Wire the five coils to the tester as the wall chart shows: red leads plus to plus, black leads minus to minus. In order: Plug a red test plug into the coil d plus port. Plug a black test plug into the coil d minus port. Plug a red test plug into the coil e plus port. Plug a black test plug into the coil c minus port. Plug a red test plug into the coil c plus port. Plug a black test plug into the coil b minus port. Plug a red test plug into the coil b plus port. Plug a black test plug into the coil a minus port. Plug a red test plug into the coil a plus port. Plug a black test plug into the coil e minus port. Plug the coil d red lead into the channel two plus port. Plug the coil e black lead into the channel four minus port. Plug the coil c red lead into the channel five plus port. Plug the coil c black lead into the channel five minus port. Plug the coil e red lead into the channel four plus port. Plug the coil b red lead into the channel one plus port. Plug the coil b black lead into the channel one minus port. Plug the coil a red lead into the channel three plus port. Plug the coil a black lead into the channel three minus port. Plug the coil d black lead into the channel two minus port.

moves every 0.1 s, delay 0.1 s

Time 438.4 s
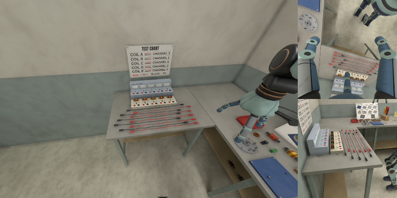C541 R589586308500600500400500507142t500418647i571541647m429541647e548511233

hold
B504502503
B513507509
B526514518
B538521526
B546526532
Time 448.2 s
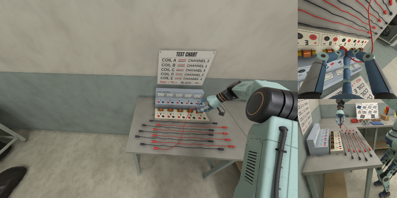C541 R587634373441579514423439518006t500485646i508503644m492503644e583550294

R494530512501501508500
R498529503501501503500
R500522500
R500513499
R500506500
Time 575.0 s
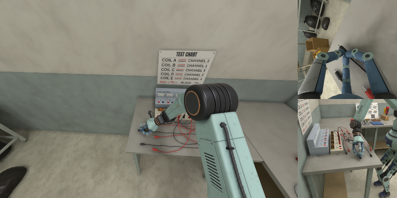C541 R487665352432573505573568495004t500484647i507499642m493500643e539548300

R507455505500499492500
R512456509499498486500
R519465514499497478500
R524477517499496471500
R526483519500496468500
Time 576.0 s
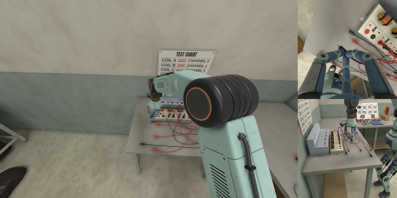C541 R510636365504600501600496502004t500484647i507499642m493500643e532538290

R524501526502496466500
R523506527503496467500
R521512526503496469500
R518518523502497472500
R511525515502498482500
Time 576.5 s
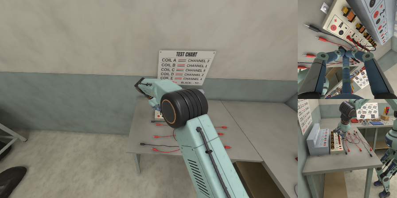C541 R523635377554584505584446506004t500484647i507499642m493500643e521556301

R505531506501499491500
R502529501
R501522500
R500512500
R500504500500499500500
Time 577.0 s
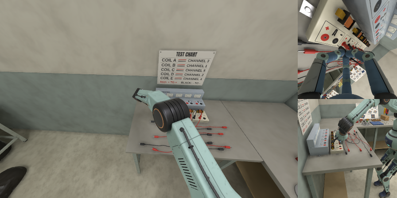C541 R528649383571570507570429507004t500484647i507499642m493500643e516570307

hold
hold
hold
R499503500503500497500
R498505499505500494500
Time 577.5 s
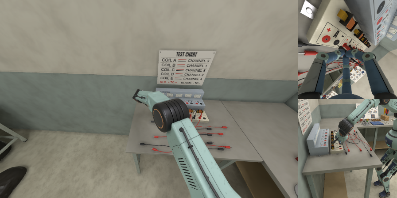C541 R528650383571570508569428507005t500484647i507499642m492500643e516570307

R498507499504500495500
R499508500502500497500
R500508500
R500507500
R500505500
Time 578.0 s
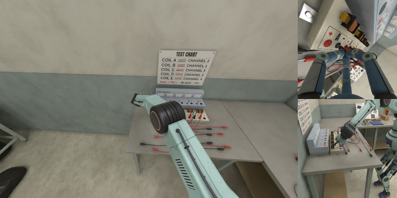C541 R527653383576564511564424503005t500484647i507499642m492500643e514573307

hold
hold
R500506500
R500508500
R499509500
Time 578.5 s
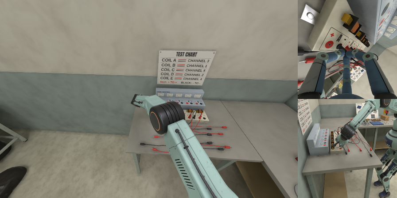C541 R527655383576564511564423503004t500484646i507500642m492502643e513574307

R499511500
R499512500
R499513501
R500510501
R501510501
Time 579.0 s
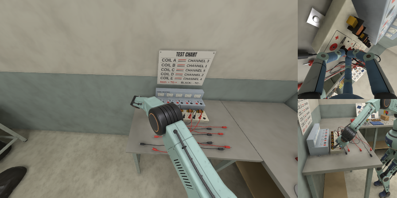C541 R526657383576564511564423503007t500485646i508503643m493508644e512576308

hold
hold
hold
R504505501i493497496m508494495
R505498503i509506506m498499501
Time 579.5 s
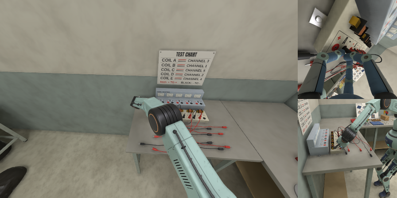C541 R526658382576564511564423503004t500485646i497497635m496510643e512577308

R505496504i510507508
R504495502i509507507m497500501
R502495501i507505505m498500501
R502497501
Ri506506504
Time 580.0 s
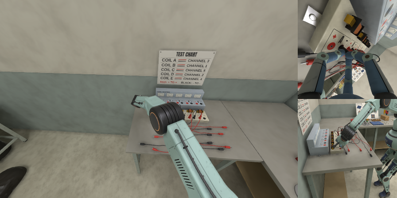C541 R527656383576564511564424503005t500485646i504500640m492509645e513575308

Ri507507505
hold
Ri508508506
R501499500i509509506
R497493500i509510506
R493485499i509510506
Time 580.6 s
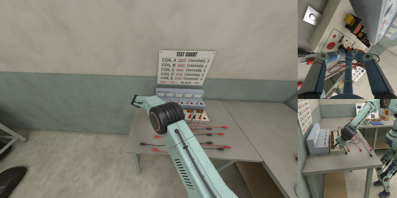C541 R527656383576564511564424503006t500485646i505501641m491509645e513574307

R488478498i503503502m498499500
R485474498i500498500m497499501
R485466498m497499501
R488461497500501502500m497500501
R495467495500503513500m498500501
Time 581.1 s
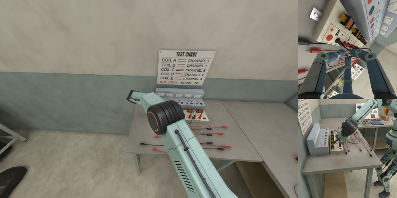C541 R521643382576564511564424503014t500485646i513508647m489508646e511569304

R502479492499505524500
R508490491499506530500
R510497490499506532500
R510501490498506533500
R511502490499507534500
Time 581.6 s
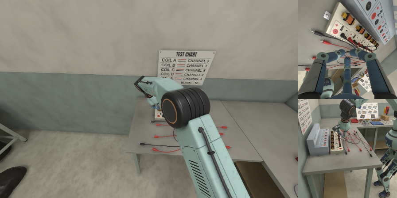C541 R520634378549587507587451498014t500485646i513508647m487508647e524550298

R512505490500507533500
R512507490500506533500
R513511489501506533500
R514514489503507533500
R514518488504507533500
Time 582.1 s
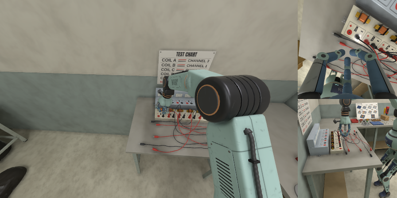C541 R524638371486599505598515487014t500485646i513508647m487508647e543537291

R513522488504507532500
R511528489504506529500
R507532490504505524500
R501534494503504515500
R496532498501502507500
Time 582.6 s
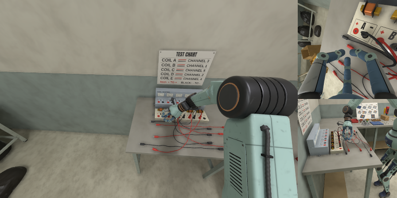C541 R528649366439577516575564481014t500485646i513508647m487508647e557541294

R494526499
R495520500
R498511500
hold
R500501499
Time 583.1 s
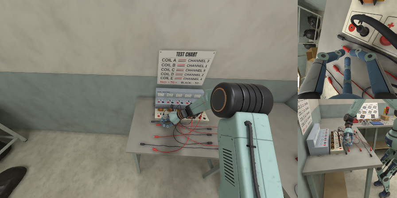C541 R526661366434573518570568480014t500485646i513508647m487508647e559548301

hold
R500500500
hold
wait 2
R496505500500501500500
R492511501500502500500
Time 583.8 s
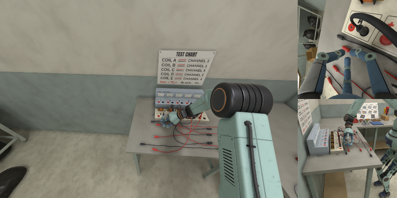C541 R526662366434573518570568480014t500485646i513508647m487508647e559548301

R491513501
R492512501500501499500
R494510500
R496509500
R498506500
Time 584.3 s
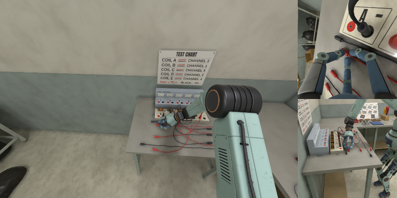C541 R522668366435574520570568479014t500485646i513508647m487508647e557551303

R499502500
hold
Ri501502501
Rm499502501
Ri491496498m509496498
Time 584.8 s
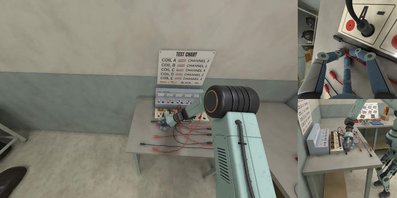C541 R521669366435574520570568479013t500485646i513506646m487506646e556552304

Ri484492490m516491490
Rm515492490
Ri488495492m512495492
Ri489499495m512499494
Ri491501496m511499494
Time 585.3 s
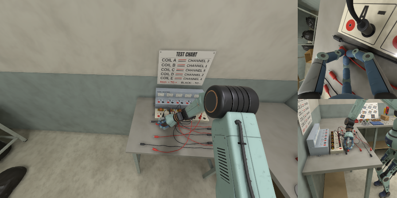C541 R521669366435574520570568479006t500484647i508501643m491501644e556552304

hold
Rm511499494
hold
hold
Ri485494490m516494490
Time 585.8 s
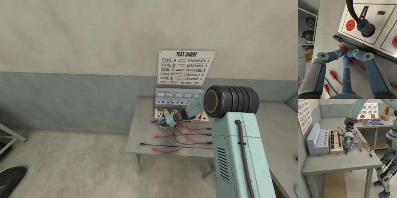C541 R521669366435574520570568479006t500484646i508502644m491502644e556552304

Ri484493489m516493489
Ri484494489
Ri485496491m516495490
Rt500502499i485498491m516496490
Ri486498492
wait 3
R500491500
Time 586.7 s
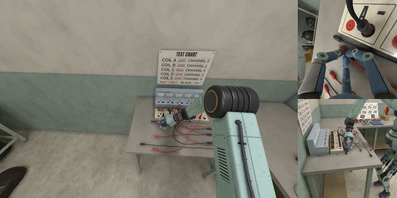C541 R521669366435574520570568479006t500483647i507499642m491500643e556552304

R500480500
R500468500
R499459501500500499500
R498455502499498492500
R496455504497496484500
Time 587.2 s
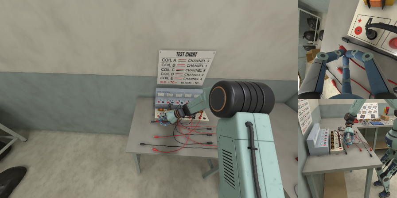C541 R521656366436574520571567479004t500484646i507499642m493500642e556544298

R494465505495494476500
R493476506495492471500
R493483507495492469500
R493485508495492469500
R493487508495492468500
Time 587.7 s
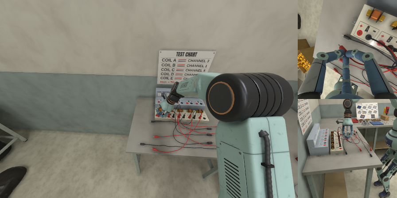C541 R520640368472596507594529484004t500484646i507500642m493500642e545535290

R494489509496493467500
R494493512497493467500
R494497515498492468500
R494502518499492468500
R494506519501492467500
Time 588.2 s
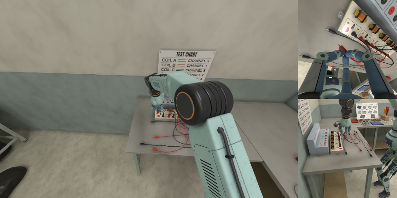C541 R519634374529596500596471497004t500484646i507500642m493499642e528546296

R495512519501492468500
R496517517501493472500
R497526512501495481500
R499532505500498491500
R500529501500499497500
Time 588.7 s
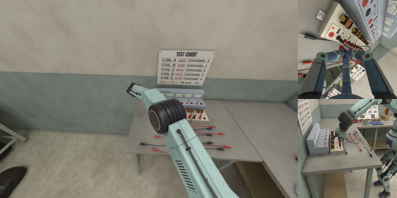C541 R518640383571571507570429507004t500484646i507500642m493499642e512571305

R500523500
R500513500
hold
hold
hold
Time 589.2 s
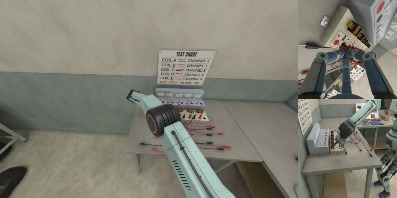C541 R518650383572569508568427507004t500484646i507500642m493499642e510577307

hold
R500504499499500499500
R500507499
R500508500
R500507500
R501507500
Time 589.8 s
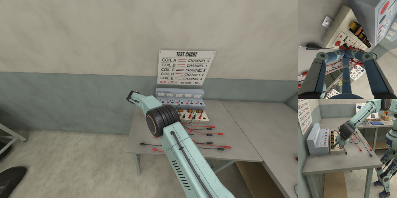C541 R518652383573568507568427508004t500484646i507500642m493499642e510579307

R500506500499500500500
hold
R501504499
hold
hold
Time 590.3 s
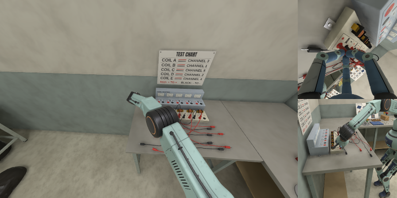C541 R518654383573568507568427508004t500484646i507500642m493500642e510580308

R500504500
R499507500
R499509499
R499511499
R499513499
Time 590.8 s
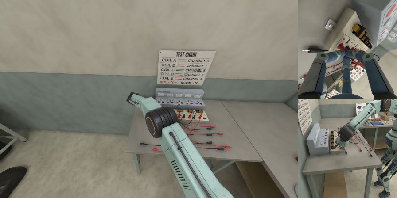C541 R518655384573568507567427508004t500485646i507502643m493502643e509581308

R500513500i486494491m514493490
R500511499i486494491m515493490
R501512499
R501511500
hold
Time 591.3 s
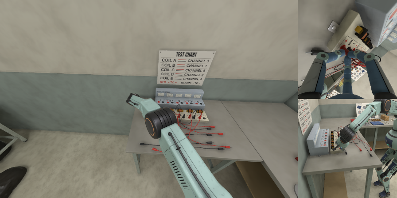C541 R517657384573568507567426508006t500485646i508506643m493505643e509583308

hold
R503507500i505501503m495501503
R504503500t500500501i507502504m493502504
R505500500i508502504m491502504
R505495501i506502503m493503503
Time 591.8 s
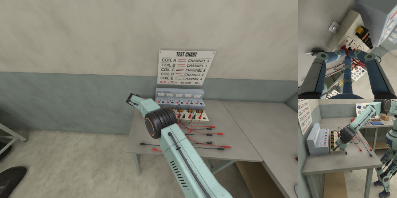C541 R517658383573568507567426508010t500485646i511507645m490506645e509583308

R502494500i502501501m497501501
Ri499500500m501500500
Rt500502499i498499499m502499499
Rt500503498i498499499
hold
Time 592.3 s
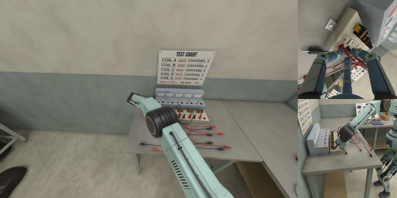C541 R518656383573568506568427508016t500483647i514508647m486508647e510581308

hold
R496492500t500496499i505503500m495503500
R492484499t500482499i515509500m485509500
R488477499t500478500i517510500m483510500
R486473499t500485501
R485466499
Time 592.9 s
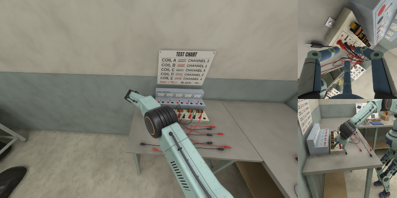C541 R514648383573568506568427508049t500466646i527516647m473515647e509579307

R487461498500500502500
R495467494500502513500
R502478490499504525500t500501500
R507489489498505531500
R508498489498505533500
